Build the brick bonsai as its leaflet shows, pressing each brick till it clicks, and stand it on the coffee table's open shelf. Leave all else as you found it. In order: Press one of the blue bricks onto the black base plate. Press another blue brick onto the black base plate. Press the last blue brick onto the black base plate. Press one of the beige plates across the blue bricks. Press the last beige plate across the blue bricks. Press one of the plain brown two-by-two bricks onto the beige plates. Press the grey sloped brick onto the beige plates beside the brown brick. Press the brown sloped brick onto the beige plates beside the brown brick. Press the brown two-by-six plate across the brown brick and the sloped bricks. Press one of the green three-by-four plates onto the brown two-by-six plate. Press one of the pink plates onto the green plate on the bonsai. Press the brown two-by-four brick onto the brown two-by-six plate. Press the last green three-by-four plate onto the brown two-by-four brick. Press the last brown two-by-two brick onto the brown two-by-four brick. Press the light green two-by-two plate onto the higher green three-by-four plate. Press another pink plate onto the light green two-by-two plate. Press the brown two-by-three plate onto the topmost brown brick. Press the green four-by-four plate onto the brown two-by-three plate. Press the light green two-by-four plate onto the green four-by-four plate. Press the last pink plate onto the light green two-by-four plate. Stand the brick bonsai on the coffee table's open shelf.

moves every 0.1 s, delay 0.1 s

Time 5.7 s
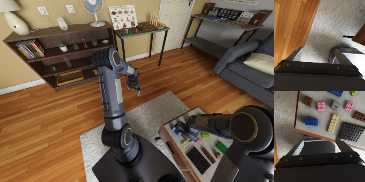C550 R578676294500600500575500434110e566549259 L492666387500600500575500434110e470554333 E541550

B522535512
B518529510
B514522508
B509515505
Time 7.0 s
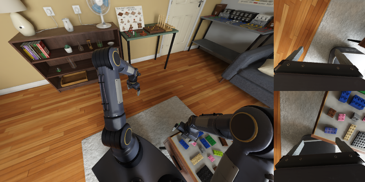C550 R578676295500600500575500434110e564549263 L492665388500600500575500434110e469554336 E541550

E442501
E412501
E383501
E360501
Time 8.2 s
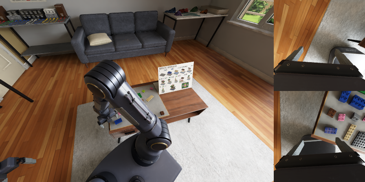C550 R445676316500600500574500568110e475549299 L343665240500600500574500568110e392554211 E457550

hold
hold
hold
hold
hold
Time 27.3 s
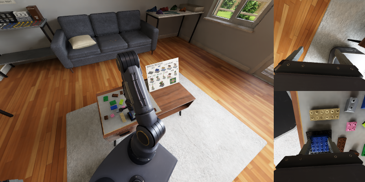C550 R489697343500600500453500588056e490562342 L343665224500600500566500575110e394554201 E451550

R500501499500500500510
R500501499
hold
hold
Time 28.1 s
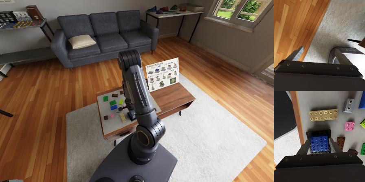C550 R488694343500600500456500590070e492561341 L343665224500600500566500575110e394554201 E451550

R470493513500526500500
R465498515500533500500
R468500514500535501500
R469500514500536501500
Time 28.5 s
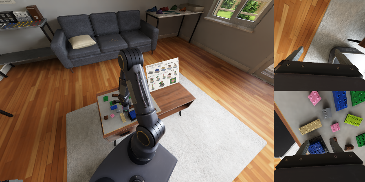C550 R476690349500600500494500600070e494558339 L343665224500600500566500575110e394554201 E451550

R469501514500537500500
R470501514500537500500
R470502514500538501500
R470502514500536501500
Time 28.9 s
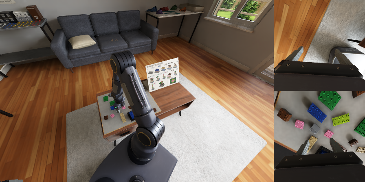C550 R463690355500600500548500588070e486560337 L343665224500600500566500575110e395554201 E451550

R469503514500536500500
R469505514500533500500
R472508513500528500500
R477511511500521500500
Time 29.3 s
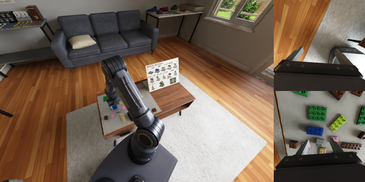C550 R449692361500600500585500553070e475565335 L343665224500600500566500575110e395554201 E451550

R485512507501514501500
R493508503501507501500
hold
R501501500500500500500
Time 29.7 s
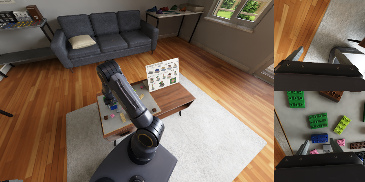C550 R444695363500600500593500537070e469570334 L343665224500600500566500575110e395554201 E451550

hold
R501502500
R501506500
R501509500
R501509501
R500506501
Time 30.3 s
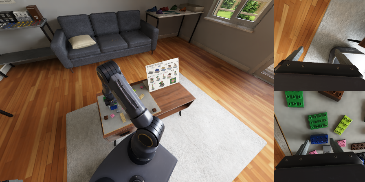C550 R444698363500600500593500537070e468571335 L343665224500600500566500575110e395554201 E451550

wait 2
R501501500500500500460
R501501500500500500460
R501501500500500500460
hold
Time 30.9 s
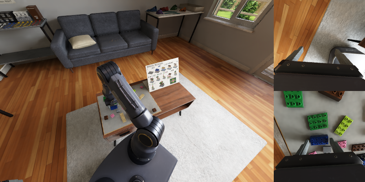C550 R444699364500600500593500537064e468573336 L343665224500600500566500575110e395554201 E451550

R500501499500500500460
R500501499500500500490
R501501500500500500490
R501501500500500500490
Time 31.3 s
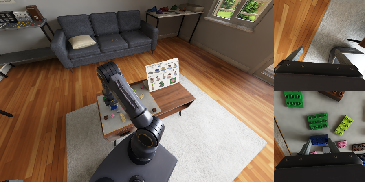C550 R444699363500600500593500537056e468573336 L343665224500600500566500575110e395554201 E451550

hold
hold
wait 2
R502487500500501500500
R506475499500504500500
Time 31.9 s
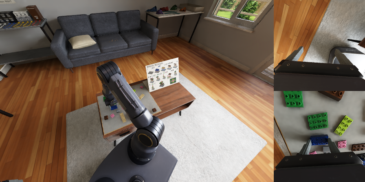C550 R444699363500600500593500537056e468572336 L343665224500600500566500575110e395554201 E451550

R522475495500512501500
R538484492500521500500
R545491491500528500500
R544496490500531500500
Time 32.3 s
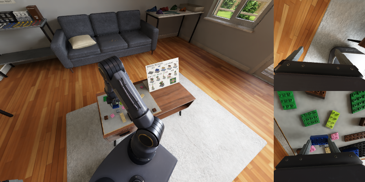C550 R453689362500600500598500520056e474563332 L343665224500600500566500575110e395554201 E451550

R543499490500533500500
R542500491500534500500
R541501492500533500500
R541501491499534500500
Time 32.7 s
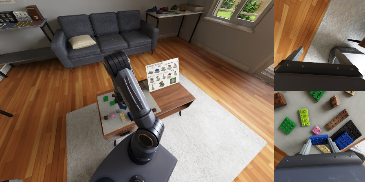C550 R471688357500600500596500472056e481558332 L343665224500600500566500575110e394554201 E451550

R542502491499534500500
R542502491500531499500
R542503491500528499500
R541504491500525500500
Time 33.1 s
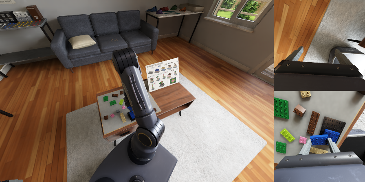C550 R489688354500600500571500430056e489555334 L343665224500600500566500575110e394554201 E451550

R534505493500519500500
R525507494500512500500
R513510496500505500500
R506513499
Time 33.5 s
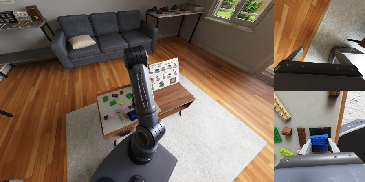C550 R502689350500600500548500412056e500555339 L343665224500600500566500575110e394554201 E451550

R501513500500500500500
R500511500
R500508500
R501505500
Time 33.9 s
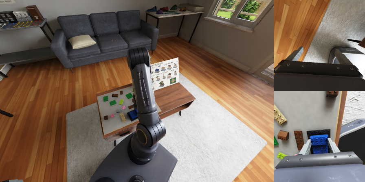C550 R504694350500600500547500412056e502560344 L343665224500600500566500575110e394554201 E451550

hold
hold
R500503499
R499504499
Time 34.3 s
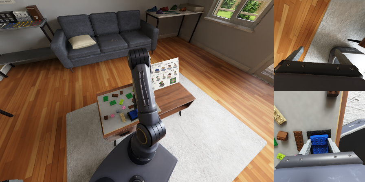C550 R504695350500600500547500412056e502560344 L343665224500600500566500575110e394554201 E451550

hold
R501503500
R501504500
R501505500
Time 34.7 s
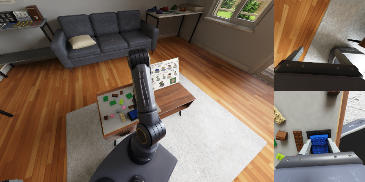C550 R503696350500600500547500412056e502561345 L343665224500600500566500575110e394554201 E451550

R501506500
R500508499
R500511499
R500513499
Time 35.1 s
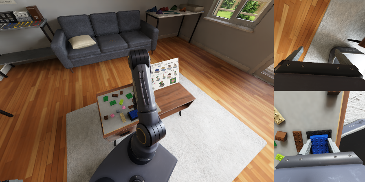C550 R503697350500600500547500412056e502562346 L343665224500600500566500575110e394554201 E451550

R501511500
hold
hold
R501506499
R500502499
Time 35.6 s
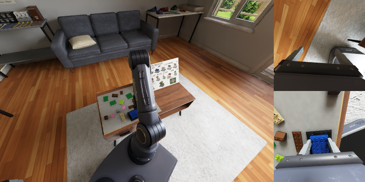C550 R503697351500600500547500412056e503563347 L343665224500600500566500575110e394554201 E451550

hold
R501501499500500500510
hold
hold
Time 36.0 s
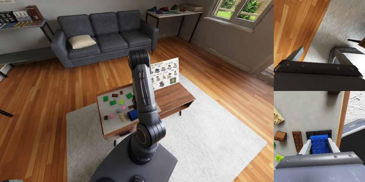C550 R503697350500600500547500412056e502562346 L343665224500600500566500575110e394554201 E451550

hold
R500500500
R498491499
R493482497500500500536
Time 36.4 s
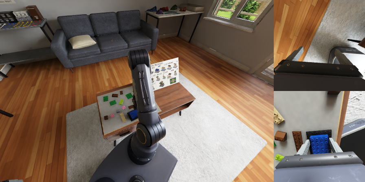C550 R503697350500600500547500412066e502562346 L343665224500600500566500575110e394554200 E451550

R476484491
R460493485500501500500
R451498482
R450501482500501500500
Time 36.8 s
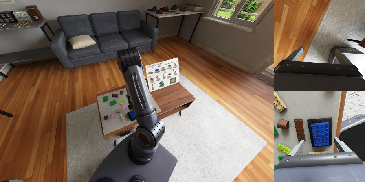C550 R491690346500600500546500411102e492556337 L343665224500600500566500575110e394554201 E451550

R452505483500501500500
R458508485
R471512489500501501500
R482514493
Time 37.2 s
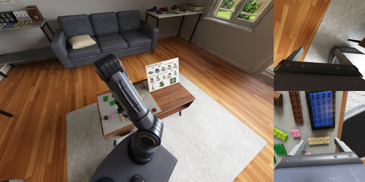C550 R472692339501600500545500411102e473558325 L343665224500600500566500575110e395554201 E451550

R492511497
hold
hold
hold
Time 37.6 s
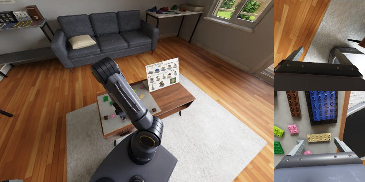C550 R468695338500600500544500410102e469561325 L343665224500600500566500575110e395554201 E451550

hold
hold
R501501501
hold
hold
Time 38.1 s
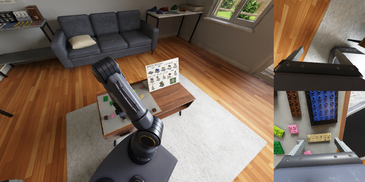C550 R468695338500600500544500410102e469561326 L343665224500600500566500575110e395554201 E451550

hold
R502511500
R502520500
R501519500
R500511500
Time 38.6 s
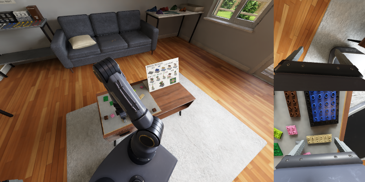C550 R469700338500600500544500410102e469566331 L343665224500600500566500575110e394554201 E451550

R501505500
hold
hold
R500501500500500500460
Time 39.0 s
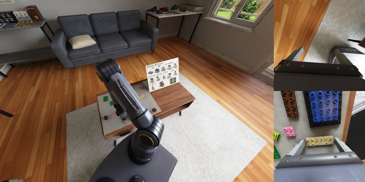C550 R469702338500600500544500410102e469567332 L343665224500600500566500575110e395554201 E451550

R500502500500500500460
R501502500500500500460
hold
R501501500500500500460
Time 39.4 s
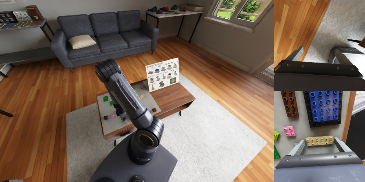C550 R468702338500600500544500410101e469567332 L343665224500600500566500575110e395554201 E451550

R501501499500500500460
R501501499500500500490
R501501500500500500490
R500501500500500500490
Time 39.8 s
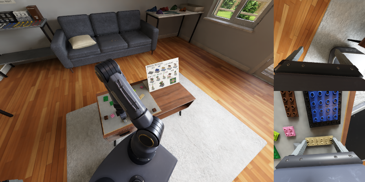C550 R469702338500600500544500410088e469567332 L343665224500600500566500575110e395554201 E451550

hold
R501502500
hold
hold
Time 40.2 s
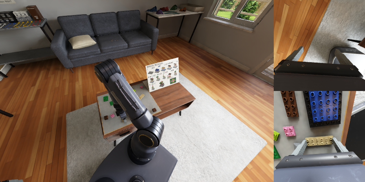C550 R468702338500600500544500410088e469567331 L343665224500600500566500575110e395554201 E451550

hold
R502490500500495500500
R504480500500489500500
R510476501501478501500
R517479503500468500500
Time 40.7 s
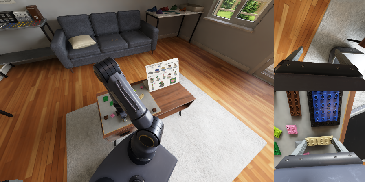C550 R469697338500600500551500414088e470563328 L343665224500600500566500575110e395554201 E451550

R523485504500463500500
R525492503500461500500
R526497504500460500500
R526499504500460499500
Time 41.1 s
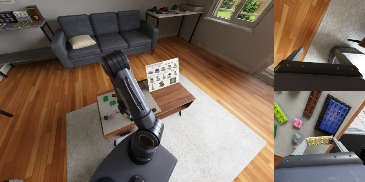C550 R477690340499600500587500451088e481556329 L343665224500600500566500575110e394554201 E451550

R527501504500461499500
R527502504500461500500
R527503504500464500500
R526503504500468500500
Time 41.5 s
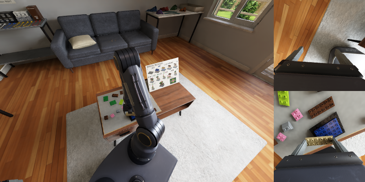C550 R488689341500600500600500508088e492555335 L343665224500600500566500575110e394554201 E451550

R522505504500475500500
R517507503500483500500
R510508501501492500500
R504509500
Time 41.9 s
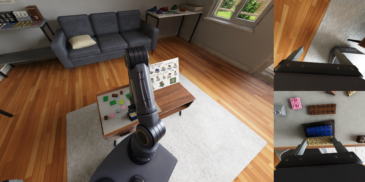C550 R498691343500600500589500545088e500556340 L343665224500600500566500575110e394554201 E451550

R501507500500500500500
R500505500
R500503500500500500500
hold
